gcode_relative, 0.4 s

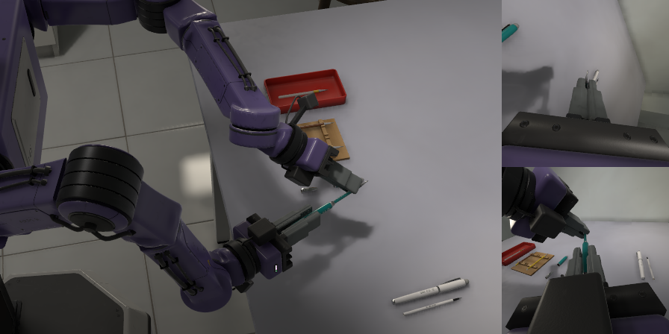R 583 -179 895, 85 53 0, 53 -84 8, 10. L 661 -120 905, 77 -13 -62, 41 -65 64, 4. Camera 423 -1019 1983, 5 66 -75, 100 -8 -1

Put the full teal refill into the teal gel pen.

T1 G91 G1 X0.0 Y0.0 Z0.0 A0.0 B0.0 C0.0 S0.1
T2 G91 G1 X-11.2 Y-7.1 Z0.0 A0.0 B0.0 C0.0 S0.3
